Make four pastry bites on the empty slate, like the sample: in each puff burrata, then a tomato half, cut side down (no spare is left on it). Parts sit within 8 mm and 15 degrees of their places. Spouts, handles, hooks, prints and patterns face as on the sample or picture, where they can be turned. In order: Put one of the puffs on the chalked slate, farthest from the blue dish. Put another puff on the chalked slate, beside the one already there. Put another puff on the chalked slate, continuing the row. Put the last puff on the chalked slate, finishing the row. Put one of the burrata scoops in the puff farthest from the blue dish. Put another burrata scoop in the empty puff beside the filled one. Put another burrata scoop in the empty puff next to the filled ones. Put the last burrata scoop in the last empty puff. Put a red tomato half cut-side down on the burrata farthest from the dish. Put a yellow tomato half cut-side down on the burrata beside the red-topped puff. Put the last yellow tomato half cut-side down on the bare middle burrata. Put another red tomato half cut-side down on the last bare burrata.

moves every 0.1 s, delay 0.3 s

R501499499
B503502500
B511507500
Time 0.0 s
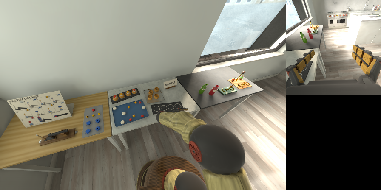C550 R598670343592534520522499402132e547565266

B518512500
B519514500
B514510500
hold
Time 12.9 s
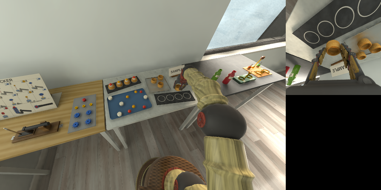C550 R585655409513590541405499531055e558565282

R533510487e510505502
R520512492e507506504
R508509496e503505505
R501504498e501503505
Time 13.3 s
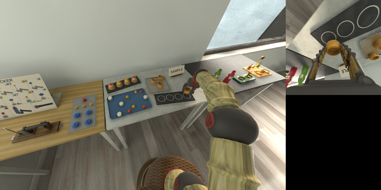C550 R603658403513590541405499532055e563565280

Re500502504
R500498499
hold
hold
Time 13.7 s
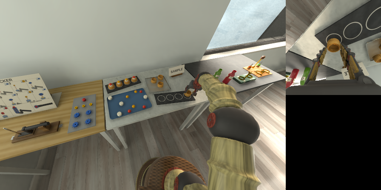C550 R607661402513590541405499532052e565566280

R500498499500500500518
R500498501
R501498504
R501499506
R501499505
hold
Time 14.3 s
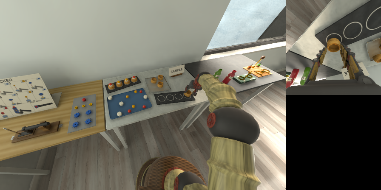C550 R607661402513590541405500532052e565566280

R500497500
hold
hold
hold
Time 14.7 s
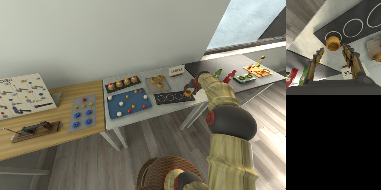C550 R608662404513591540405500532070e566566282

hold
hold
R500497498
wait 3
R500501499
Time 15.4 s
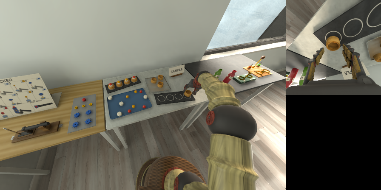C550 R608661404513590540405500532070e566566282

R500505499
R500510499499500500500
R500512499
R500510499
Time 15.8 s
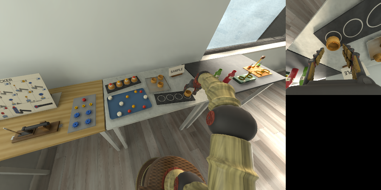C550 R608662404513590540405500532070e566566282

R500507499
hold
hold
R500498499500500500482
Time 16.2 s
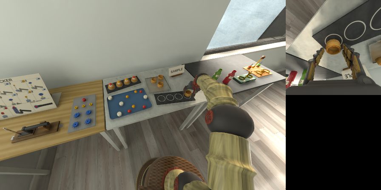C550 R608667404513591540405500532070e566568283

hold
R500499499
hold
hold
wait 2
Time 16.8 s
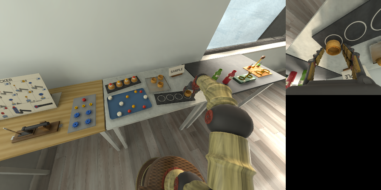C550 R608667404513591539405500532070e566568284

hold
hold
hold
R500496499
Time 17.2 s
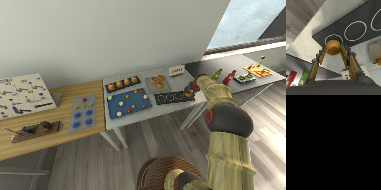C550 R608668404513591539405500532055e566568284

R500493498
R498492495501500499500
R496494491
R495496490
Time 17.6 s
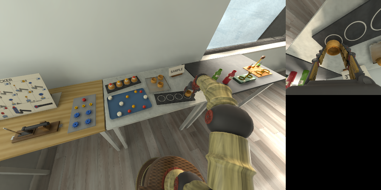C550 R608667404513591539405500532054e566568284

R497498493
R499499496
hold
hold
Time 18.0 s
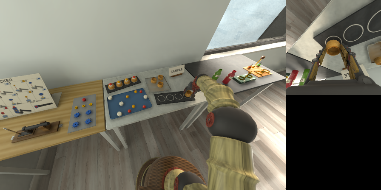C550 R606665401514590540405500532054e565566281

R500501499
R499503499
R499504499
R500503499500501501512
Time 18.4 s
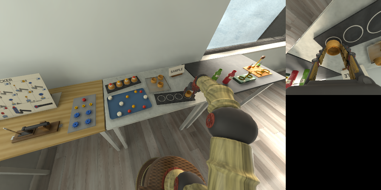C550 R606665401514590540405500532054e565566280

R500502499
R500500499500500500500
R500500499
hold
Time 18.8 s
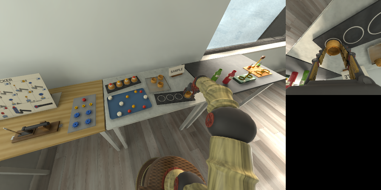C550 R606668401514591540406500533054e565567281

hold
hold
hold
R500493499
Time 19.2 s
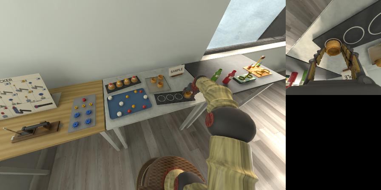C550 R606668401514591540405500533067e565567281

R499486500500500500503
R494477503500499500500
R486472506
R473475514500497500500
R461483521501494500500e492502511
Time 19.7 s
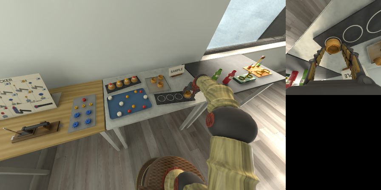C550 R605665401514591540405500533067e565566280

R456492524500492500500e491506515
R455496524500491500500e491506518
R455497524501490500500e491505519
R455498524502490501500e491506520
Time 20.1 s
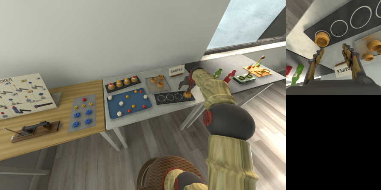C550 R593655408512590541404500527070e562563282

R455499524501490501500e491508521
R455499524501490500500e490509523
R455500525501491500500e489510524
R456500524501492501500e489511524
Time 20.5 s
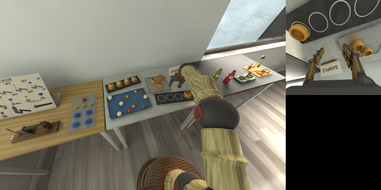C550 R573655419506590542401500513070e558565288

R461502520501493501500e490512523
R468504517501495501500e491512520
R480506510e494510515
R490505505e497508510
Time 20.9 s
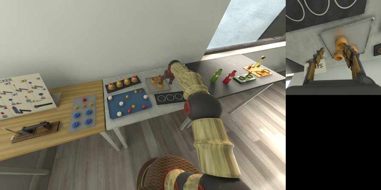C550 R554656429501590543400501500070e553569296

R497503500
R500499499
hold
hold
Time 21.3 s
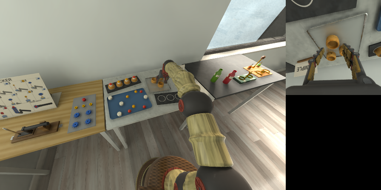C550 R546659433499590543400500497070e550572301

hold
hold
hold
R502498498
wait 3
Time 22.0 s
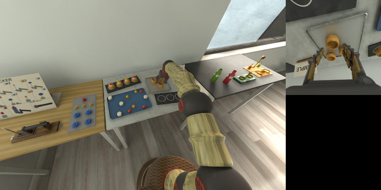C550 R546659434499590543400500497070e550572301

R502503500
R503508500
R503515500
R502518500501500500500
R501516499
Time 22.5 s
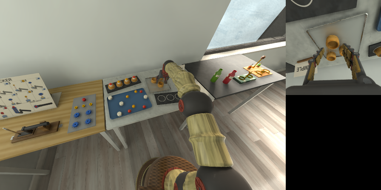C550 R546660434499590544400500497070e550572301

R501509499
hold
R501500498
R501498499500500500483
